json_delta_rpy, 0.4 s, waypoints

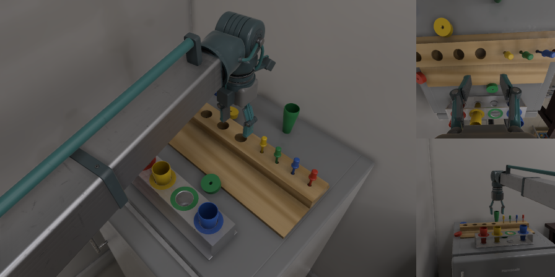R 929 161 128, 5 0 -100, 0 -100 0, 58. Camera 516 -172 652, 47 49 -74, 71 -70 -1

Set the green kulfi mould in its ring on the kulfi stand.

{"arm": {"position": {"x": 176.2, "y": -38.4, "z": -14.8}, "rotation": {"roll": -0.1, "pitch": -3.3, "yaw": 0.0}}}
